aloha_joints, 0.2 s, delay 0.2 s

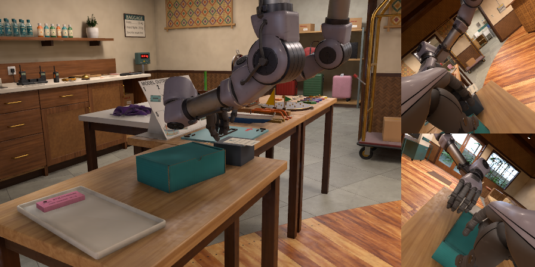R joints 1 10 76 -118 86 82, 359 -113 176, -6 25 -97, 4 97 25, 20, tips 15 22 124, 23 71 125, 5 44 74, -11 40 67, -27 37 60. L joints -11 -1 80 -119 78 72, 295 18 154, 2 -38 -93, -1 93 -38, 18, tips 15 -30 124, 22 -63 125, 5 -63 125, -12 -64 122, -32 -64 109. Torso joints 702. Base. Camera -357 911 406, 62 -76 -22, -78 -63 -2
[-0.184, -0.010, 1.395, -2.082, 1.367, 1.254, 0.19, 0.015, -0.030, 0.124, 0.022, -0.063, 0.125, 0.005, -0.063, 0.125, -0.012, -0.064, 0.122, -0.032, -0.064, 0.109, 0.015, 0.178, 1.329, -2.055, 1.492, 1.437, 0.21, 0.015, 0.022, 0.124, 0.023, 0.071, 0.125, 0.005, 0.044, 0.074, -0.011, 0.040, 0.067, -0.027, 0.037, 0.060, 0.702, 0.000, 0.000, 0.000]

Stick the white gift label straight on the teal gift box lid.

[-0.182, -0.010, 1.395, -2.084, 1.367, 1.255, 0.19, 0.014, -0.030, 0.125, 0.022, -0.063, 0.125, 0.005, -0.063, 0.125, -0.012, -0.064, 0.122, -0.032, -0.065, 0.109, 0.017, 0.178, 1.327, -2.053, 1.492, 1.437, 0.21, 0.015, 0.022, 0.124, 0.022, 0.070, 0.125, 0.005, 0.043, 0.075, -0.011, 0.040, 0.067, -0.027, 0.037, 0.060, 0.702, -0.012, -0.012, 0.044]
